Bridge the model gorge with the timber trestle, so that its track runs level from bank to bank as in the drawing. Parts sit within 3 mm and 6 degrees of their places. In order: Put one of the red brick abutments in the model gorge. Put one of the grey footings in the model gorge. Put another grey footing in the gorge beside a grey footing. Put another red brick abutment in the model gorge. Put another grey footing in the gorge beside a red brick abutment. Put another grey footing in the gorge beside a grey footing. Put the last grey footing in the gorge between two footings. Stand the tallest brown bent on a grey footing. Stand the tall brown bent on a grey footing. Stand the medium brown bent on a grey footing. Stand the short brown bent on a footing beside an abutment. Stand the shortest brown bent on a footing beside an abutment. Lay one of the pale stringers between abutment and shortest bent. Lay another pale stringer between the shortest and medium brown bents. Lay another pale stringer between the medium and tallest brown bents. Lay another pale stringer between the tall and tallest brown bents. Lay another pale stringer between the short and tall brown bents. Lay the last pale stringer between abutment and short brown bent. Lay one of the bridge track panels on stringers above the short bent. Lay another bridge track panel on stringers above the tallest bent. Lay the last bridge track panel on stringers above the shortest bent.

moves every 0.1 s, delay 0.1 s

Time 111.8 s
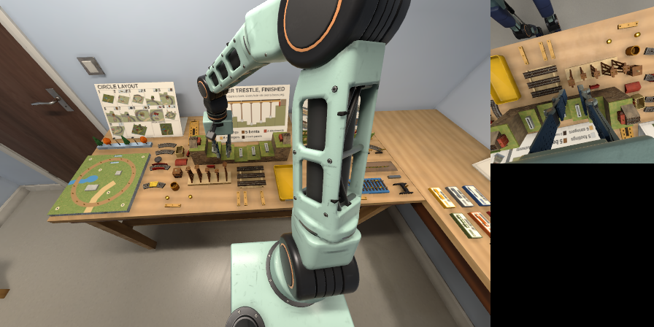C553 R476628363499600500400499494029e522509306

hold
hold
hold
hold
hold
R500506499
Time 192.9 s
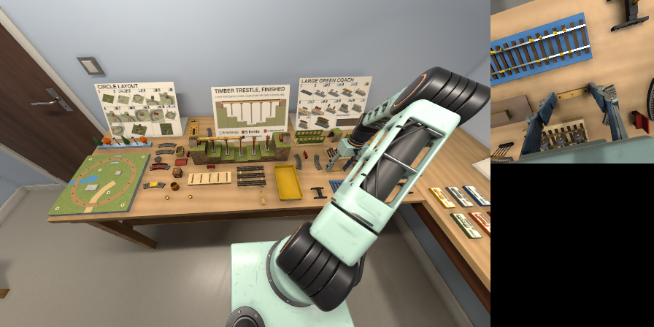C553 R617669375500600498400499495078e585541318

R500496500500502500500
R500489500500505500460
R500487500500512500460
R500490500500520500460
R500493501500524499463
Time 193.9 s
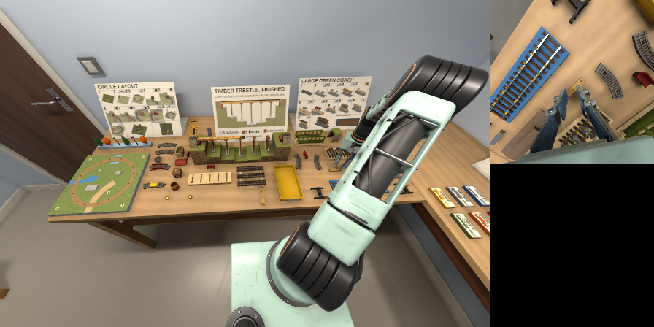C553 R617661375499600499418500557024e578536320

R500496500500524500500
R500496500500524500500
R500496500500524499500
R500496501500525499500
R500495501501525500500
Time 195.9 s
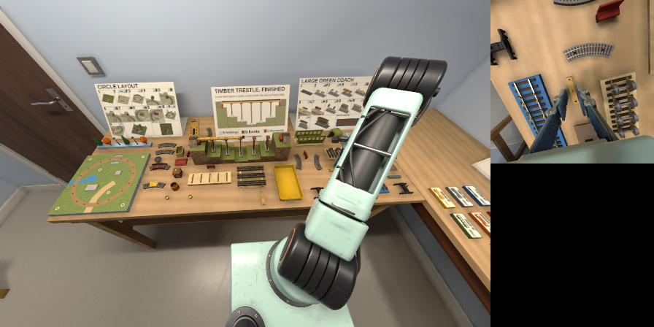C553 R616667375499600499495501600024e572539327

R500508500
hold
hold
R500500500500500500485
hold
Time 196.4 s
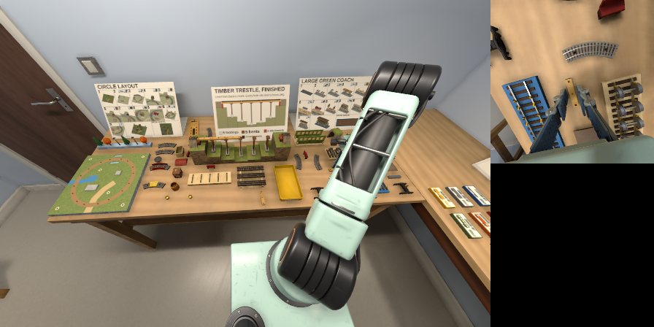C553 R616669375499600499495501600022e572540327

hold
hold
R500499499
R500495499500500500495
R500491500
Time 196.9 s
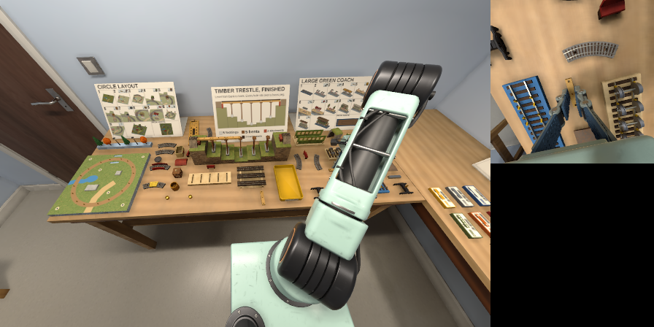C553 R616668375499600499495501600013e572539327

R500491501
R500494501
hold
hold
hold
R500488500
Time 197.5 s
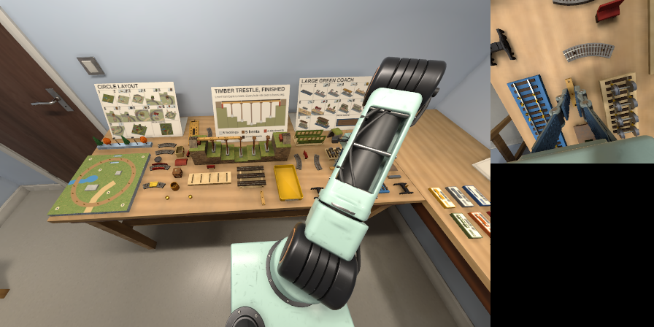C553 R616665375499600499495501600013e571538326

R498474500
R493461501
R487453503
R477452505
R468456507e479475485
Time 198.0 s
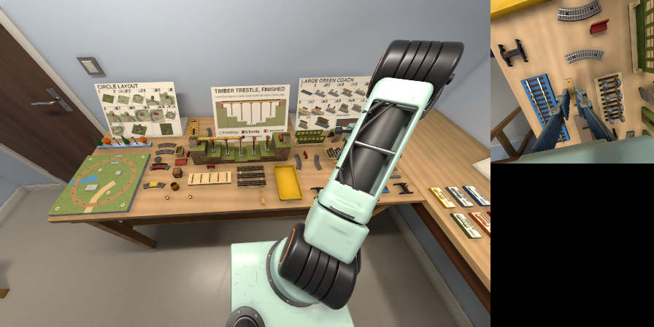C553 R612647376500600500495500600013e563526320

R461465509e478479487
R455474510500500501500e475483491
R450482512e474487494
R448488512e476490496
R447492513
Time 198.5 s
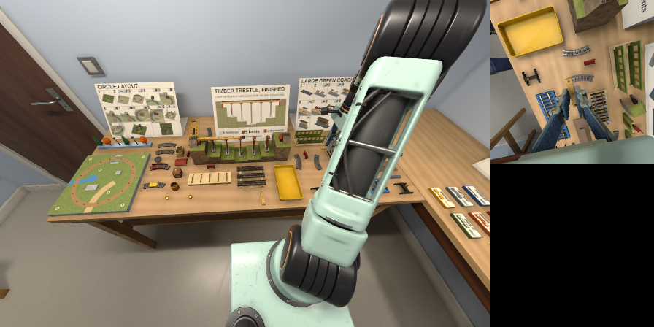C553 R588631382500600500494500600013e550516315

R447494513
R447496513
R446496513
R446496513
R446496512
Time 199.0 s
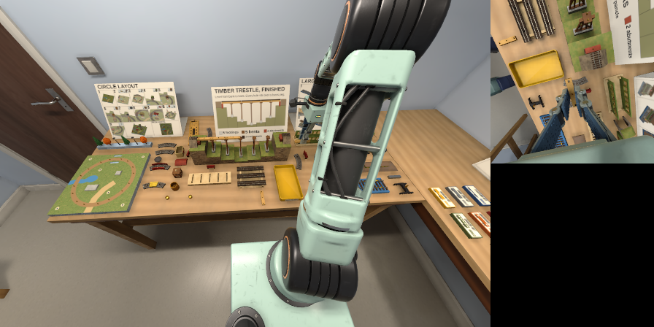C553 R558628389500600499494501600013e537515315

R446496512
R447496512
R446496513
R446497513
R446498512
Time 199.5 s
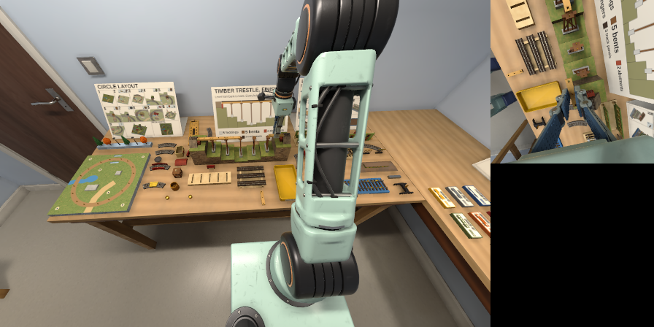C553 R529626396500600499494501600013e525517318

R446499512
R451503511
R459507510
R476512506
R490515503501499501500
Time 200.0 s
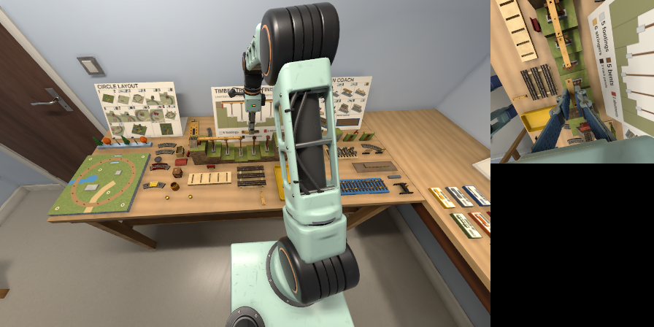C553 R503627401500600498494502600013e516523323

R498510501
hold
hold
hold
hold
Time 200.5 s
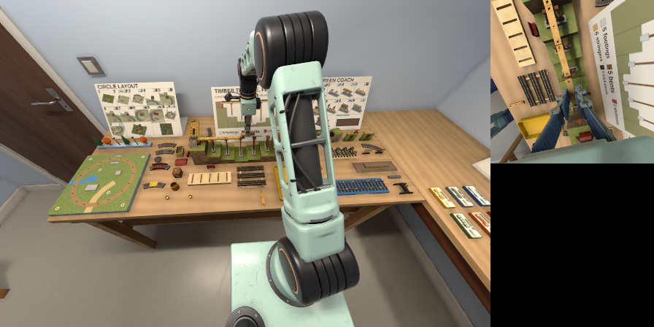C553 R502631402499600499493501600013e515523324

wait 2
R500502500
R500504500
R499505499
R499505499
R499505500
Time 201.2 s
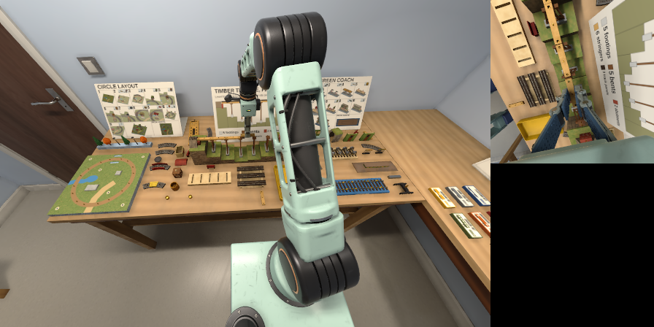C553 R501633401499600499494501600013e515524324

R500504500
R500503500
hold
R500502500
R500502500
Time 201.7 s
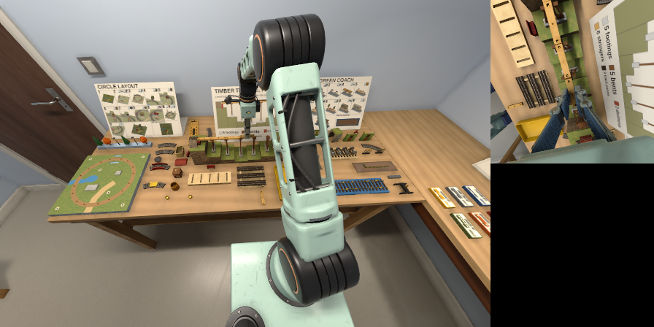C553 R501634402499600499494500600013e515524325

R500504500
R500505500
hold
hold
hold
R500501500500500500514
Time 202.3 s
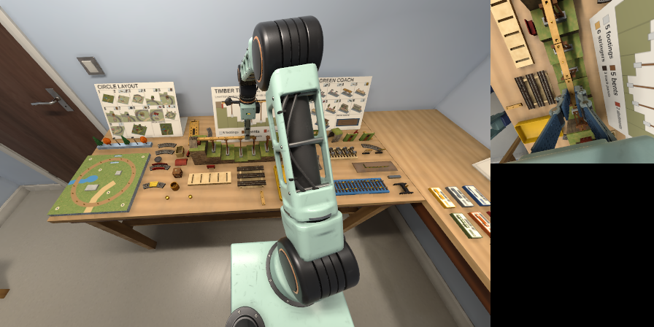C553 R501636402499600499494501600013e515525325

R500501500500500500508
hold
hold
R500495499
R500485499500498500500
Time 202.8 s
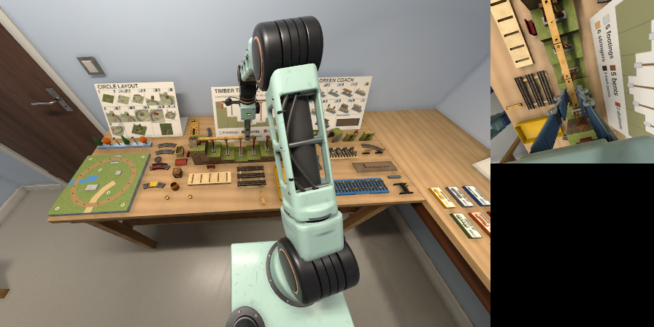C553 R501635401499600499494501600021e515524325

R502479490500494500503
R507482474500486500500
R510490462500480500500
R511498458500478500500
R511505460499477500500
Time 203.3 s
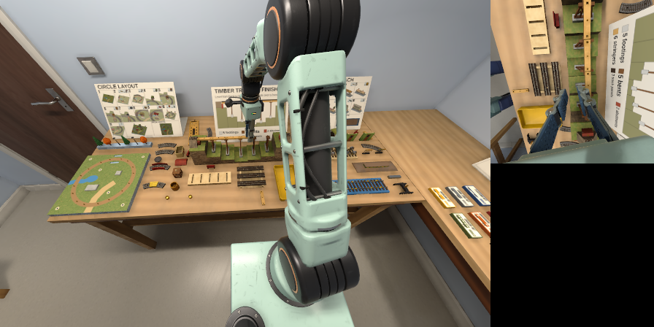C553 R505628387499600500466499594024e520513312

R509508463499476500500
R509508465499476500500
R509508465499476500500
R509510466499477500500
R508511467500477500500
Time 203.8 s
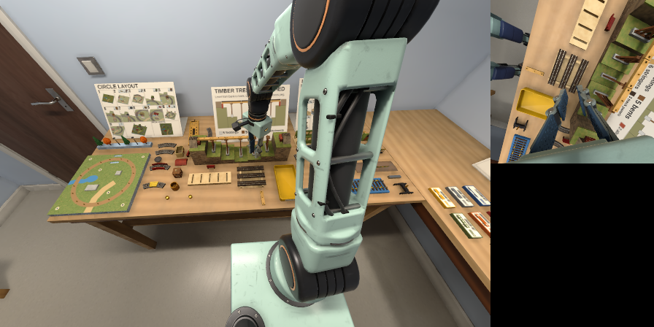C553 R510633367499600500428499569024e525506301

R508511468500477500500
R509511468499476500500
R508513468499476500500
R508516467499476500500
R508519466500476500500
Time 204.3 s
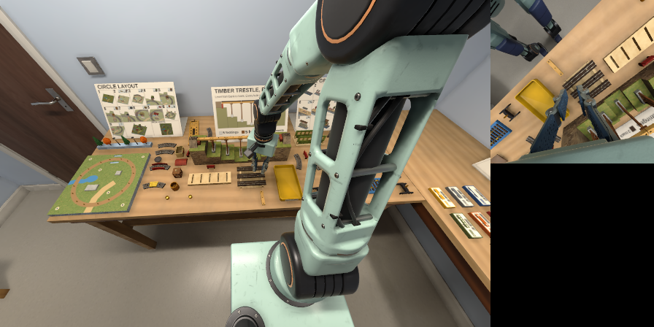C553 R515641347499600500403499526024e528503294

R509524467500477500500
R508529471500479500500
R506531479500482500500e505508521
R503529487499487500500e503511525
R501522495499494500500e499511522
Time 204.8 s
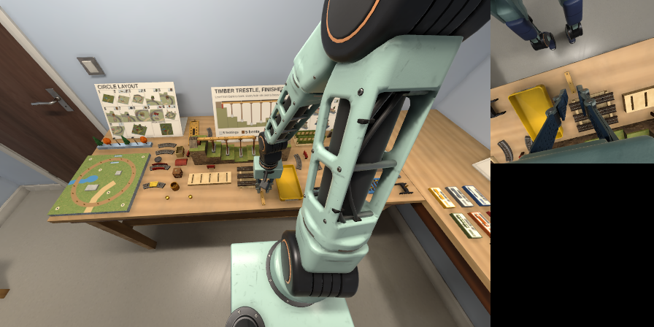C553 R518656336499600500400499494024e530506301

R500514499500498499500e497508515
R500506500e498503507
Re499501501
R501500500
hold
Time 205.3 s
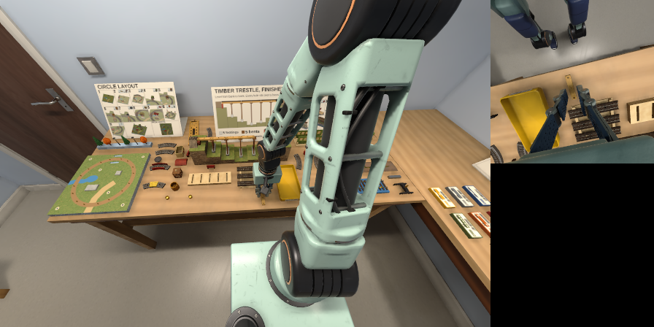C553 R518659335499600500400499492024e530508305

hold
hold
R501507500
R503515500
R502518501
R501517500
